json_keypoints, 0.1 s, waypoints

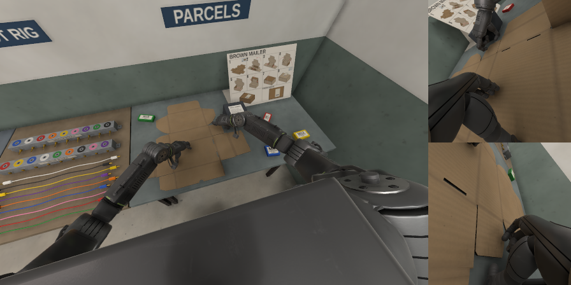R 600 -193 2, 33 -8 -94, 53 84 12, 27, tips 13 12 91, 13 66 91, 5 37 62, -8 34 55, -18 32 50. L 472 42 13, 2 -2 -100, -64 76 -3, 81, tips 13 10 103, 18 -89 104, 3 -89 105, -11 -90 102, -24 -88 86. Base. Head -16 58. Camera 116 -19 662, 50 -14 -85, -27 -96 0
{"right": {"points": [560.1, -184.1, 114.4, 587.7, -212.7, -1.2, 612.8, -173.6, 4.6], "thumb": [12.7, 12.1, 90.5], "index": [13.3, 65.9, 91.3], "middle": [4.7, 37.1, 62.4], "ring": [-8.4, 33.5, 55.1], "little": [-18.1, 32.5, 50.1]}, "left": {"points": [469.0, 44.4, 132.8, 439.5, 80.5, 11.4, 504.2, 3.5, 14.4], "thumb": [13.0, 9.9, 102.7], "index": [17.7, -89.1, 104.2], "middle": [3.2, -89.4, 105.0], "ring": [-10.5, -90.1, 102.1], "little": [-23.7, -87.9, 85.7]}, "base": [0.0, 0.0, 0.000], "head": [-0.273, 1.020]}

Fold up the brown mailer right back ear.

{"right": {"points": [560.1, -171.7, 112.1, 587.9, -201.1, -3.3, 612.8, -162.1, 2.2], "thumb": [13.1, 12.8, 90.6], "index": [13.2, 66.0, 91.3], "middle": [4.7, 36.5, 62.7], "ring": [-8.6, 33.8, 55.9], "little": [-17.6, 32.5, 49.8]}, "left": {"points": [469.9, 45.3, 124.7, 441.5, 78.4, 4.0, 500.0, 8.7, 5.4], "thumb": [13.5, 5.9, 103.8], "middle": [4.3, -85.3, 106.9]}, "base": [0.0, 0.1, 0.000], "head": [-0.270, 1.019]}
